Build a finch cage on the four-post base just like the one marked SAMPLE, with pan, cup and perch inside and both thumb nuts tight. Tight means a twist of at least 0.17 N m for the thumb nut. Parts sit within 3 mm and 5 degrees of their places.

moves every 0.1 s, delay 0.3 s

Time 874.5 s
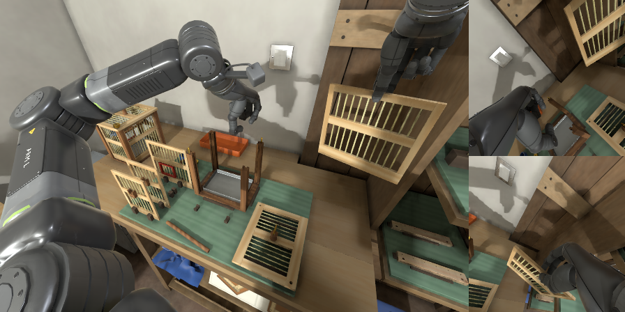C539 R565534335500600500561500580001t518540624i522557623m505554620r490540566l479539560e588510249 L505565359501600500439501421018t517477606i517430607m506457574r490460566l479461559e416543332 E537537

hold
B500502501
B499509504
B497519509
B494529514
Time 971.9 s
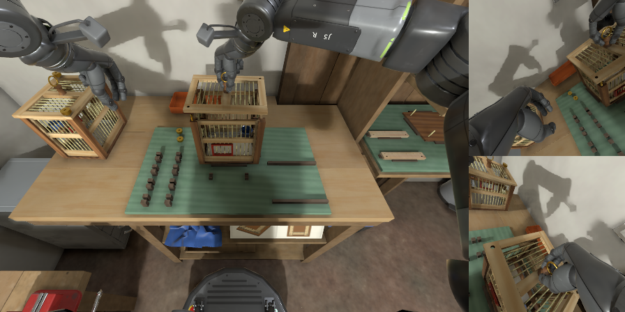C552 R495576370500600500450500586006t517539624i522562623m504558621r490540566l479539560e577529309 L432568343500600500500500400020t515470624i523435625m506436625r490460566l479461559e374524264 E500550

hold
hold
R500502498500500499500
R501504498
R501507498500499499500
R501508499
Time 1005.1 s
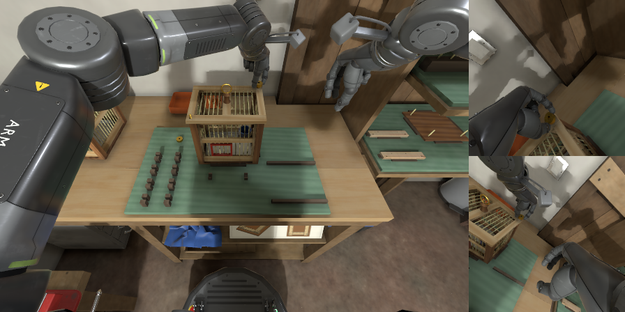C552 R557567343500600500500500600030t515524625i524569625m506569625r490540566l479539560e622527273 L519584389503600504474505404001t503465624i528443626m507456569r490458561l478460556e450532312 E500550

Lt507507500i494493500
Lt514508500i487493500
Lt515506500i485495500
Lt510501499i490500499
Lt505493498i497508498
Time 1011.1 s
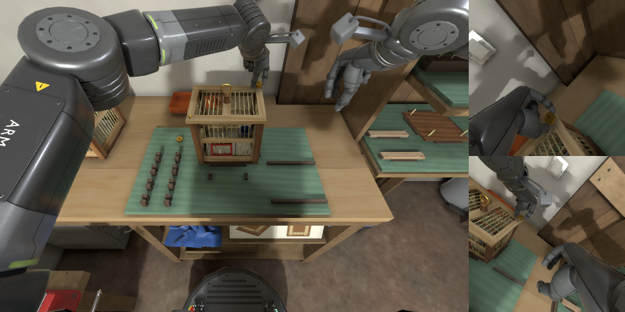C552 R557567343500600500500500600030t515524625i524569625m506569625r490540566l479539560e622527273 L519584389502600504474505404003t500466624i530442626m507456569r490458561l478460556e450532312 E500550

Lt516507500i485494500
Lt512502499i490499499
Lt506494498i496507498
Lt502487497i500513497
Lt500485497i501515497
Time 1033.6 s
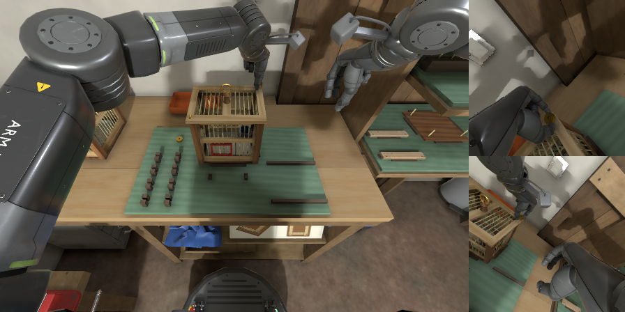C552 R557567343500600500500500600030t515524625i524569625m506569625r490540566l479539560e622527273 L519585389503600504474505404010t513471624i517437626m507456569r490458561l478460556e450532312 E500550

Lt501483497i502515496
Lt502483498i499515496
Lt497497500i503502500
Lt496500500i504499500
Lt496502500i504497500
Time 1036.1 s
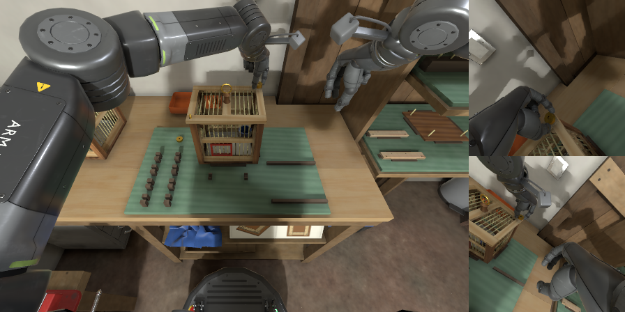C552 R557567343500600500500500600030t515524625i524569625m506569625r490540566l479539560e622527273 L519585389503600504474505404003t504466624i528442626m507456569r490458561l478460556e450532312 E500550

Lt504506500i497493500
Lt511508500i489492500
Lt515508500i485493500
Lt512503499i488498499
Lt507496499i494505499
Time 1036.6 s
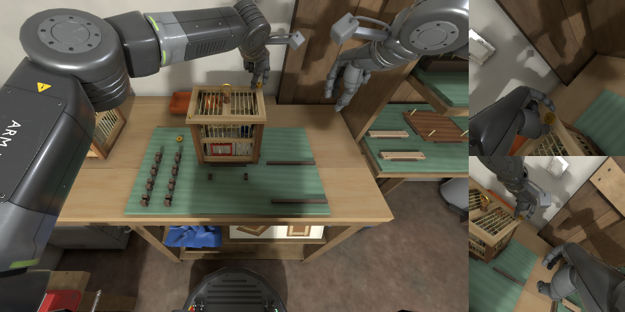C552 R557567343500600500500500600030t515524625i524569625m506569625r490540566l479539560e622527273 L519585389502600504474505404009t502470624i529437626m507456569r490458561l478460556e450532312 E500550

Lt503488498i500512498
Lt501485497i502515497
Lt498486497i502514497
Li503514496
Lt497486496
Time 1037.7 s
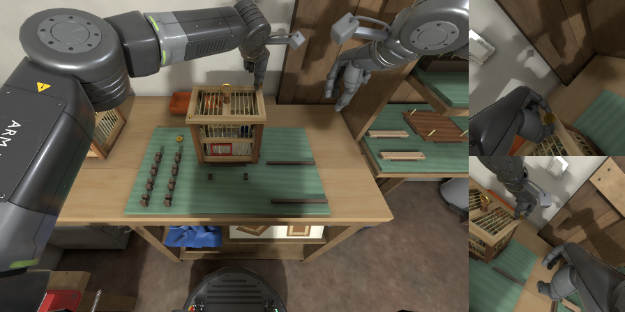C552 R557567343500600500500500600030t515524625i524569625m506569625r490540566l479539560e622527273 L519585389503600504474505404009t513471624i520438625m507456569r490458561l478460556e450532312 E500550

Lt501487498i499510497
Lt496496499i501503499
Lt492501499i505497500
Lt492502498i504495500
Lt498504499i499492500
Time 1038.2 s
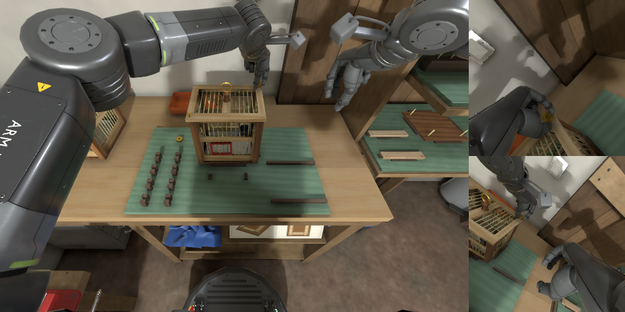C552 R557567343500600500500500600030t515524625i524569625m506569625r490540566l479539560e622527274 L519585389503600504474505404001t507466625i527444625m507456569r490458561l478460556e450532312 E500550

Lt508507499i492492500
Lt513507500i487493500
Lt501500500i499500500
Lt499499501i500500501m500500501r500500501
Lt505501500i494498500m500501505r500502504l500500502
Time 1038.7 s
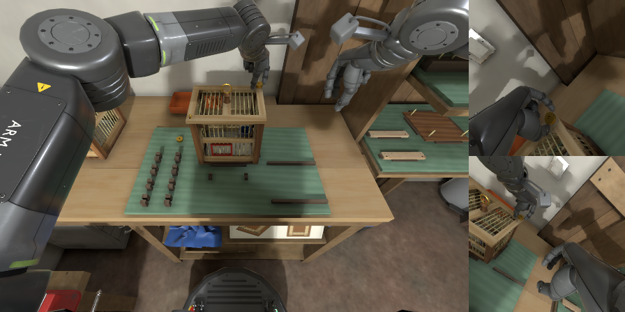C552 R557567343500600500500500600030t515524625i524569625m506569625r490540566l479539560e622527273 L519585389503600504474505404010t503471624i528436625m507456569r490458561l478460556e450532312 E500550

Lt509503500
Lt507504500i494497500r500501503
Lt502503500i497497500l500500501
Li499498500r500500501
L499499498499500501500
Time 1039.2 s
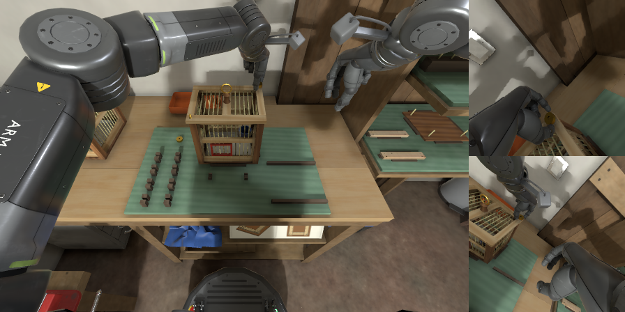C552 R557567343500600500500500600030t515524625i524569625m506569625r490540566l479539560e622527273 L519585389503600504474505404015t513474624i517432625m507457574r490460565l478460557e450532312 E500550

L499499498497501502500
L499498498497501502500l501501501e506507501
L499498499498501501500
hold
L499499499499500500500
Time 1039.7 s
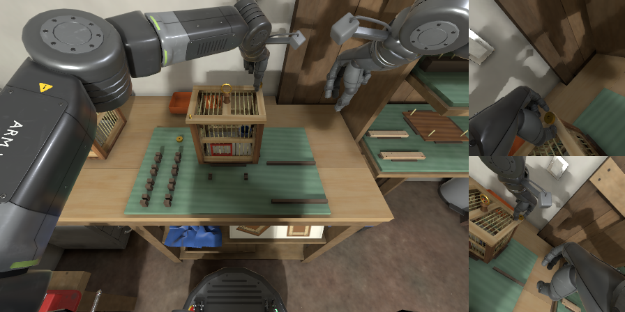C552 R557567343500600500500500600030t515524625i524569625m506569625r490540566l479539560e622527273 L519585389501600502473502404019t515477624i515429625m507457574r490460566l478460558e451532312 E500550

hold
hold
Lt500497500i500503500
Lt500492500i500509500
Lt500489500i500511500
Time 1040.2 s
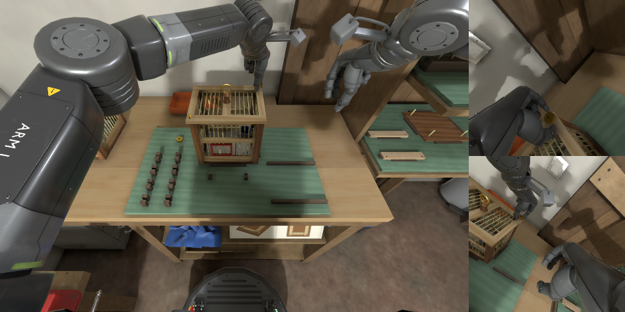C552 R557567343500600500500500600030t515524625i524569625m506569625r490540566l479539560e622527273 L519585388500600500473500404019t515477624i515429625m507457574r490460566l479461559e452534312 E500550

Lt501495499i501506499m499500499
Lt502482493i503519492m500500497r500500498l500500498
Lt504466484i506534482r500500497
Lt505459479i508539477m500500497r500500497l501500497
Li508538479m500500497r500500497
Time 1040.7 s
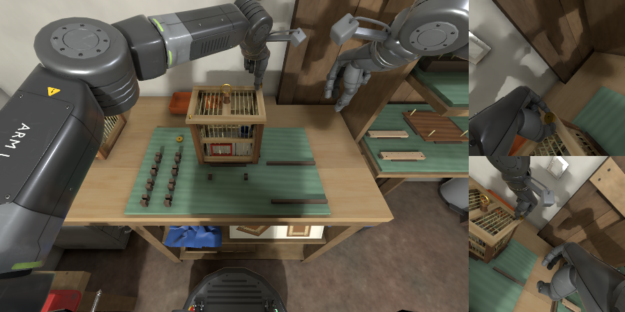C552 R557567343500600500500500600030t515524625i524569625m506569625r490540566l479539560e622527273 L519585389500600500473500404010t515471625i515435626m507457574r490460566l479461559e452534312 E500550

L499498498t506459479i507539478m500500497r500500497l501499498
Lm500500497r500500497l500499498
Lm500500497r500500497l500500498
Lm500500497r500500497l500500498
hold
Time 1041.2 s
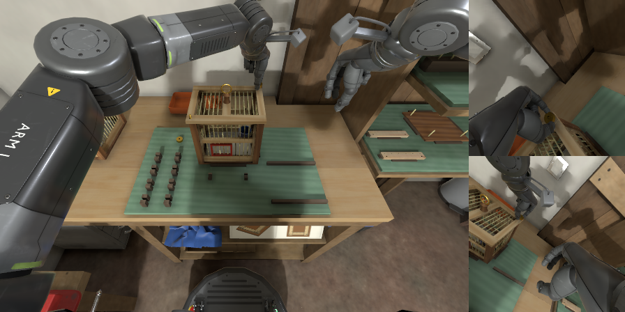C552 R557567343500600500500500600030t515524625i524569625m506569625r490540566l479539560e622527273 L519585388500600500473500404008t515469623i515437625m507456569r490460562l479460556e452534312 E500550

Lm500500497r500499498l500499498
L498497498
hold
Lm500499499r500499499l500499499
hold
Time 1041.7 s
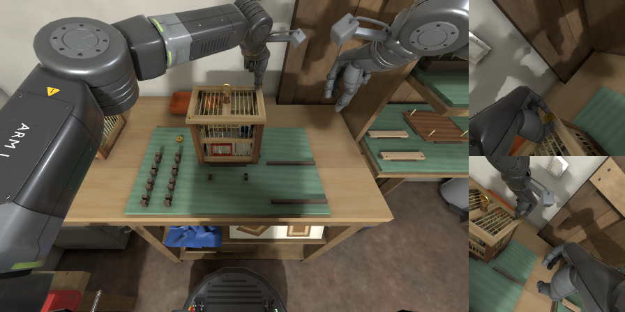C552 R557567343500600500500500600030t515524625i524569625m506569625r490540566l479539560e622527273 L519585388500600500473500404008t515469624i516437625m507456564r490460558l478459552e452534312 E500550

hold
L499498499500503500500r499499499
L499498499500507500500e497510502
L498498499500511500500
L498498499500512500500
L499498498501512500500
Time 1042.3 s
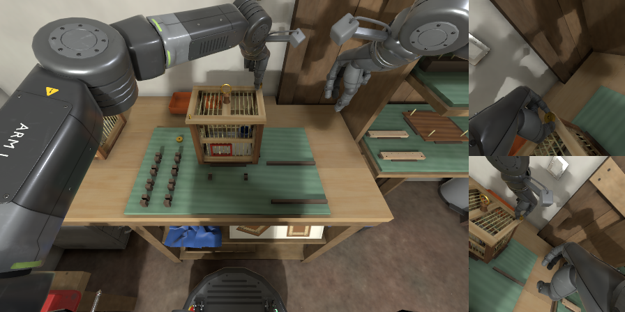C552 R557567343500600500500500600030t515524625i524569625m506569625r490540566l479539560e622527273 L519585388500600500470500405008t515469624i516437625m507455563r490458556l478458551e452534312 E500550

L499498498500512499500
L499498498500509499500
hold
L500498498
L500498498500501500500t500461479r500499500
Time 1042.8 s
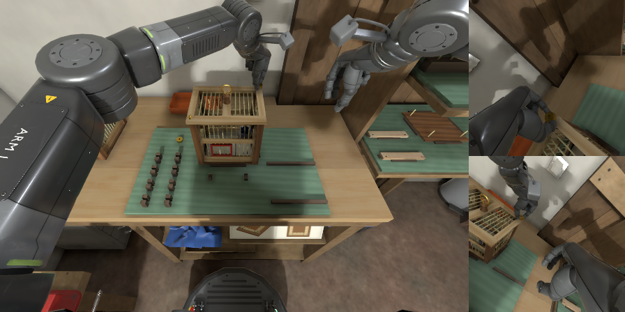C552 R557568343500600500500500600030t515524625i524569625m506569625r490540566l479539560e622528273 L518585389500600500451500413008t519468624i515437625m507455563r490458556l478458551e449539313 E500550

hold
hold
L500498498500501500500
L500498498500506500500
L499498498500511500500t499461479i509540477
L499498499500514500500
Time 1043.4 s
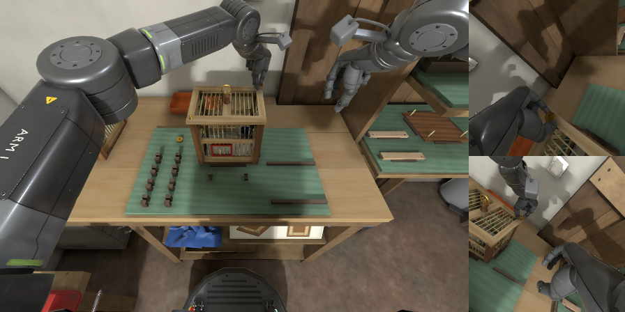C552 R557567343500600500500500600030t515524625i524569625m506569625r490540566l479539560e622528273 L519585388500600500449500414007t520468624i515436625m507455563r490457556l478458551e448540313 E500550

L499498499500514500500
L499498498500509499500
Lt497461479i508541476
hold
hold
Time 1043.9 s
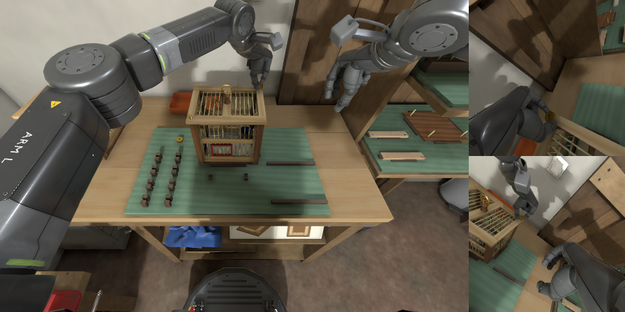C552 R557567343500600500500500600030t515524625i524569625m506569625r490540566l479539560e622528273 L519585389499600500434500425007t520468623i515436625m507455563r490457556l478458551e449542314 E500550

L499498499500506500500
L499498499500512500500
L499498499500515500500
L499498498500514500500
L499498498500509500500t497462480
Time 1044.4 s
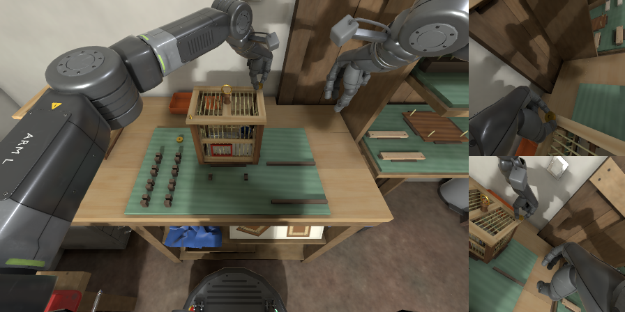C552 R557567343500600500500500600030t515524625i524569625m506569625r490540566l479539560e622528273 L519586388500600500430500428007t519468623i515436625m507455563r490457556l478458551e449543314 E500550

L499498498500504500500
hold
hold
L499498498500504500500t496462480
L498498498500507500500
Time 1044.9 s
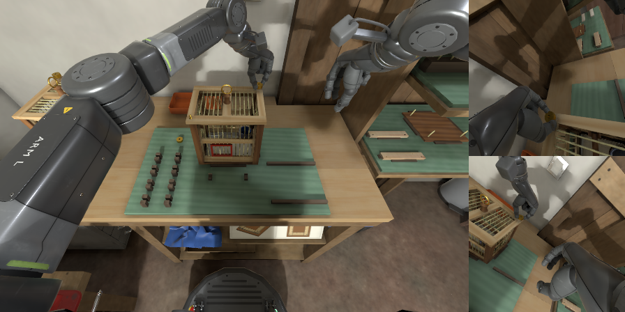C552 R557568343500600500500500600030t515524625i524569625m506569625r490540566l479539560e622528273 L519585388500600500419500442007t519468623i515436625m507455563r490457556l478458551e453545313 E500550

L499498498500506500500
hold
hold
L498498498500503500500t495462479i508542475
L498498498500504500500
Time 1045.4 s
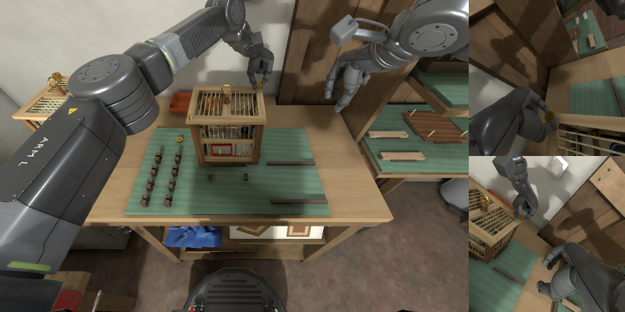C552 R557568343500600500500500600030t515524625i524569625m506569625r490540566l479539560e622528273 L519586389500600500415500447008t519468623i515436625m507455563r490457556l478458551e454545313 E500550

hold
L498498498500502500500
hold
Lt494462480i508543475
L499498498500500500500t493465482i508540478
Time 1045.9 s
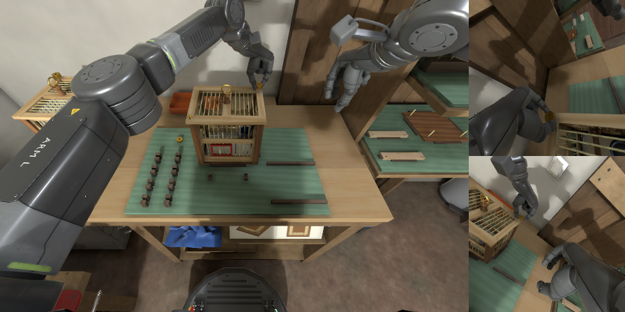C552 R557567343500600500500500600030t515524625i524569625m506569625r490540566l479539560e622528273 L518585389500600500414500449007t519468623i515436625m507455563r490457556l478458551e455545313 E500550

L499498498500493500500t490472487i506534484m500499499r500499499
L499497498501487500500t489479491i505527489l500500499
L498498498501487500500t492487495i504518494
L498498498500491499500t495490497i503514496
Lt498492498i502512497
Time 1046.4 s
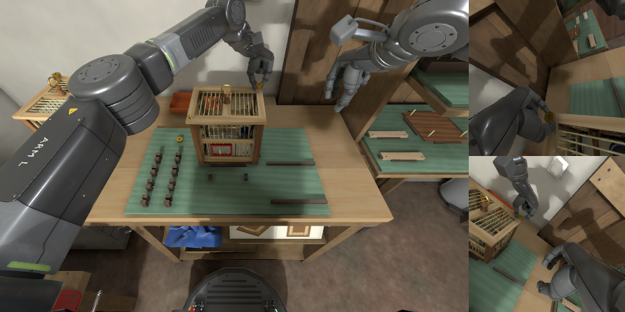C552 R557567343500600500500500600030t515524625i524569625m506569625r490540566l479539560e622528273 L519585389500600500417500444008t516468623i515436625m507455562r490457556l478458551e454545313 E500550

L498498499500499500500t499494499i501509498l501500501
Lt500495499i501508498
Li501507498m500501501r500501501
Lt499497499i500505499
Lt499499500i500502500m500500501r500500499
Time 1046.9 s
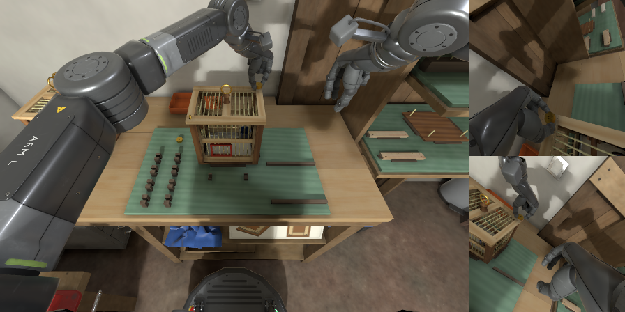C552 R557568343500600500500500600030t515524625i524569625m506569625r490540566l479539560e622528273 L519585388500600500424500434011t513470624i516435625m507454562r490456555l478458550e450545314 E500550

Lt499501500i501500500m500499499r500499499
Lt500501500i501499500
Lt500502500i500499500
Lt500503500i500498500
Lt500505500i500496500m500501502r500501501l500501501
Lt501504500i500496499m500501505r500500503l500502504
Lt501503500i499498499m500501506r500501504l500501503
Li499500500m500500506r500502507l501501505
Lt501501500m499500506
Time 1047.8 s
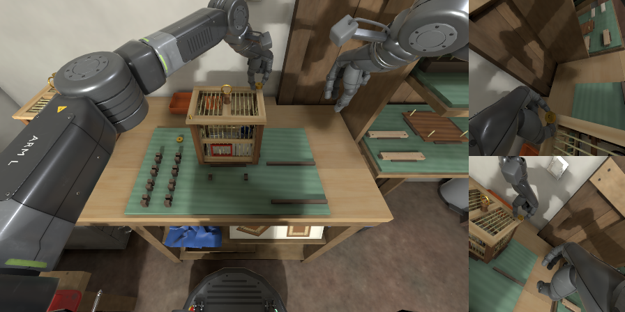C552 R557567343500600500500500600030t515524625i524569625m506569625r490540566l479539560e622528273 L518585389500600500424500435017t513474624i516431626m507454562r490457556l478458551e450545314 E500550

Lm499501505r500500503l500500503
Lm500501504r500500502l500500502
Lm500500502l500500502
Lm500500501
L499497498t500501500i500499500r500501501
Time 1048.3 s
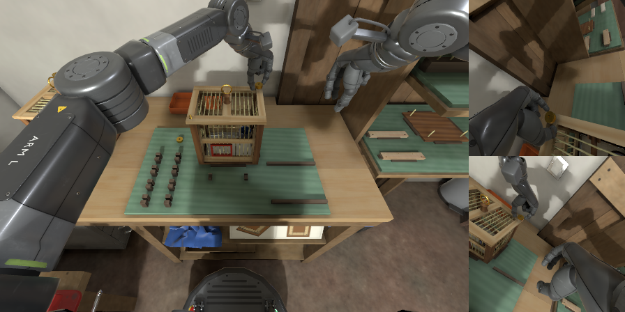C552 R557568343500600500500500600030t515524625i524569625m506569625r490540566l479539560e622528273 L519585388500600500424500435020t515477624i515429626m506456572r490459564l479460557e450545314 E500550

L497486498l500501501
L493473498500499500500t500501500
L482464497500497500500e486478498
L469465494500496500500
L455475492500495500500
R498498499500500500500 L449487492500494500500
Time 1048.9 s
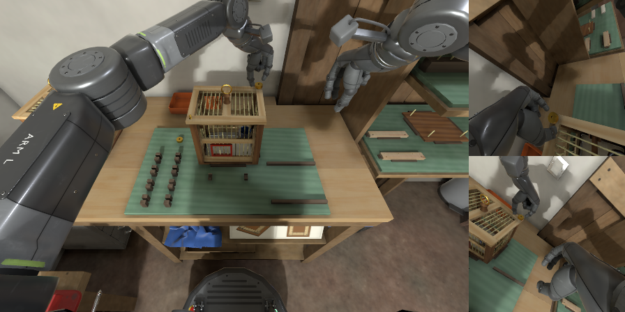C552 R557567343500600500500500600030t515524625i524569625m506569625r490540566l479539560e622528273 L517578388500600500425500434021t515478624i515428626m506456574r490460566l478461560e448539313 E500550

L446496492500493500500
L447499492499493500500e452498488
L447499491499493500500
L447499491500493500500
L447499491500493500500
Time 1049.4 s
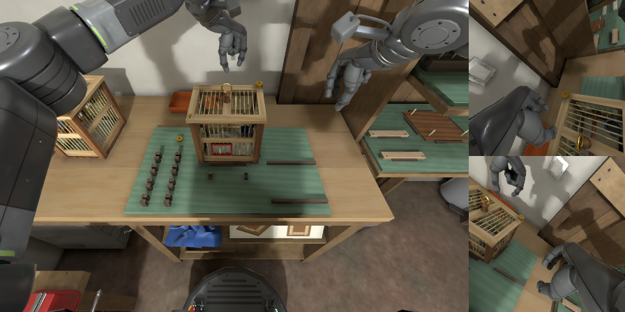C552 R557567343500600500500500600030t515524625i524569625m506569625r490540566l479539560e623527273 L496569385500600501431500427021t515478624i515428626m506456574r490460566l478461560e427535311 E500550

L446499491499493500500
L446501492499493500500e465501480
L448505492500493500500e467503480
L455514492500494500500e470508480
L463526493500495500500e476513485
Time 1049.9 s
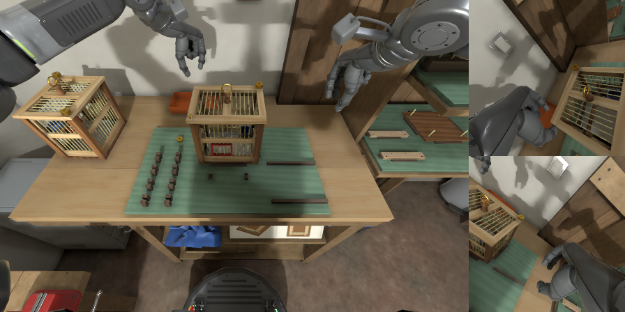C552 R557567343500600500500500600030t515524625i524569625m506569625r490540566l479539560e623528273 L469570381500600500442500419021t515478624i515428626m506456574r490460566l478461560e405536303 E500550

L477537496e484517490
L489542498e491517495
L496545499
L499543499500499500500
L500544498
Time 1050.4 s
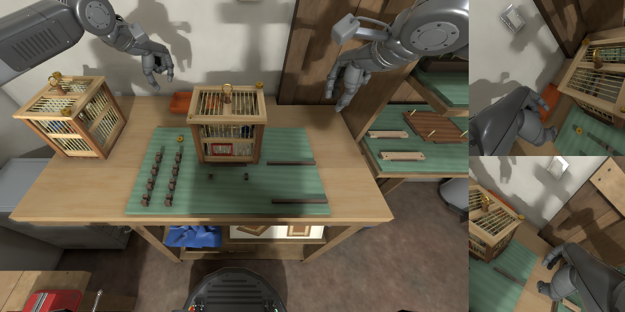C552 R557567343500600500500500600030t515524625i524569625m506569625r490540566l479539560e623528273 L448580378500600501450501414021t515478624i515428626m506456574r490460566l478461560e391541294 E500550

L500544499500500500500
L500543499
L500544499e502517501
L500543499e504516503
L500539499e504517502
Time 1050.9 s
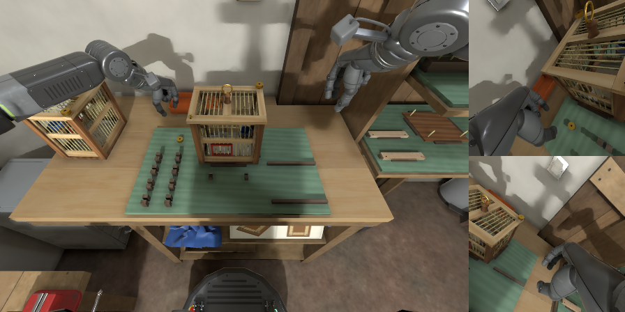C552 R557567343500600500500500600030t515524625i524569625m506569625r490540566l479539560e623528273 L447604378500600500450500413021t515478624i515428626m506456574r490460566l478461560e389551293 E500550

L500531499e504514502
L500522499
L500511499
hold
hold
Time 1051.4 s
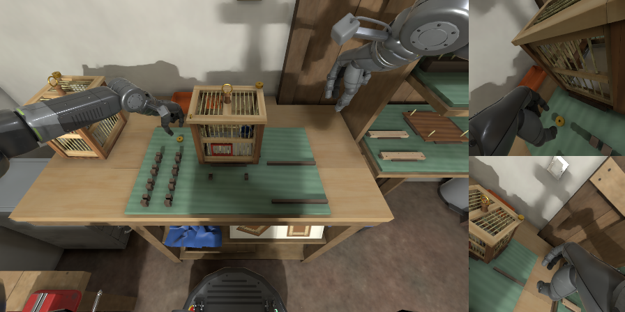C552 R557567343500600500500500600030t515524625i524569625m506569625r490540566l479539560e623528273 L447626378500600500450500413021t515478624i515428626m506456574r490460566l478461560e391560294 E500550

hold
hold
hold
L501499500
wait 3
L500509499
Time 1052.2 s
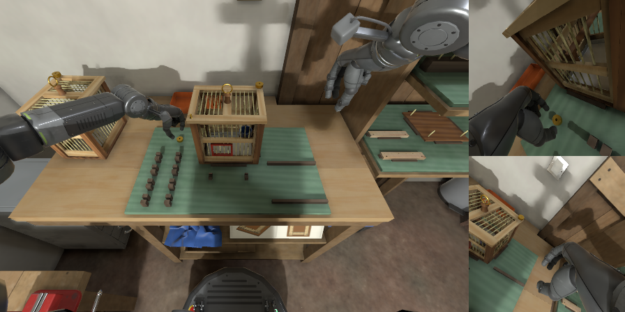C552 R557567343500600500500500600030t515524625i524569625m506569625r490540566l479539560e623528273 L447628378500600500450500413021t515478624i515428626m506456574r490460566l478461560e392561295 E500550

L500518499
L500521499
L500517499
L500509499
hold
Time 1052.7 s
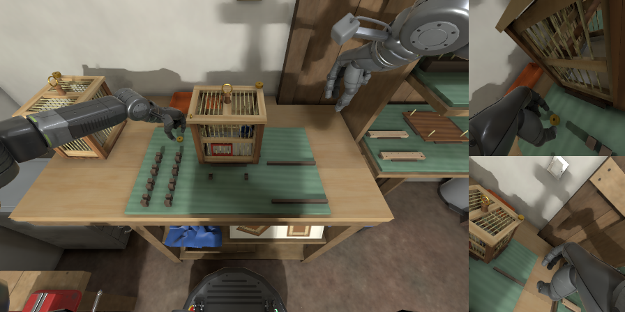C552 R557567343500600500500500600030t515524625i524569625m506569625r490540566l479539560e623528273 L447632378500600500450500413021t515478624i515428626m506456574r490460566l478461560e392563295 E500550

L500499499
L500499499
Lt500498500i499503500
Lt500495500i499506500
Li500506500
Lt500496500i500507499
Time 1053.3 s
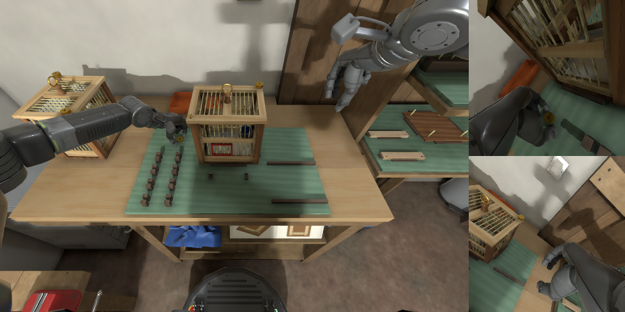C552 R557567343500600500500500600030t515524625i524569625m506569625r490540566l479539560e623528273 L447637378500600500450500413021t515478624i515429626m506456574r490460566l478461560e393566295 E500550

Lt500496500i501507500
hold
Lt500499500i500502500
Lt501495499i501506498m500500499r500500499l501499499
Lt501490497i501510496m500500497r500500497l501499497
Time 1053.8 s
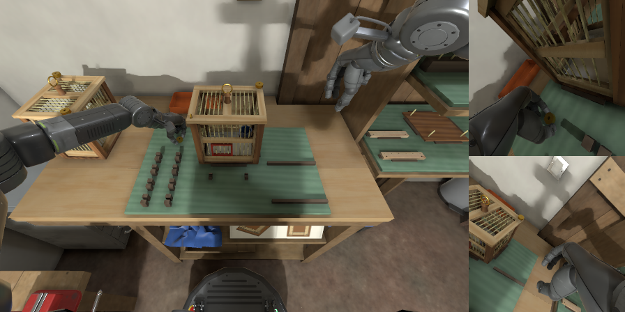C552 R557567343500600500500500600030t515524625i524569625m506569625r490540566l479539560e623528273 L447637378500600500450500413012t515473624i515436626m506457574r490460566l478461560e393566295 E500550

Lt501489497i501510496
Lt501487497i502511497m500500497r500500497l501500497
Lm500500497r500500497
Lm500500497l500500498
Li501512496m500500497r500500497l500500498
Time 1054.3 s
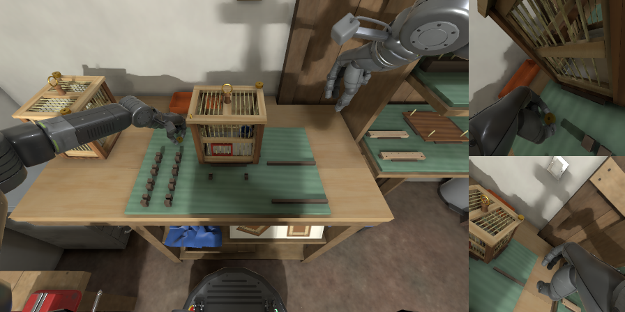C552 R557567343500600500500500600030t515524625i524569625m506569625r490540566l479539560e623528273 L447637378500600500450500413010t515472624i515438625m506456571r490460563l479460557e393566295 E500550

hold
L500496499m500500497r500499497l500499498
L500485499
L500470499m500500497l500499498
L500456499r499499498l500499498e494478499
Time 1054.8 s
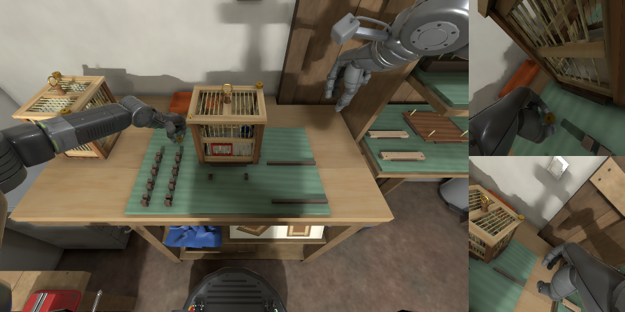C552 R557567343500600500500500600030t515524625i524569625m506569625r490540566l479539560e623528273 L447637378500600500450500413010t515472624i515438625m506456567r491460559l479460554e393566295 E500550

L499447499
L500443499m500499499r499499499l500499499
L500444499
L500443499
L501443498e501474501
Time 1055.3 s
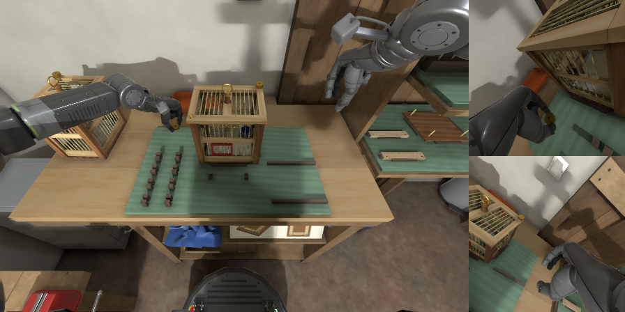C552 R557567343500600500500500600030t515524625i524569625m506569625r490540566l479539560e623528273 L447615378500600500450500413010t515472624i515438625m506456564r490458556l478458551e390556294 E500550

L504443495500496500500
L509448490500492500500
L514462483500487500500
L518478479500483500500
L519489477500481500500
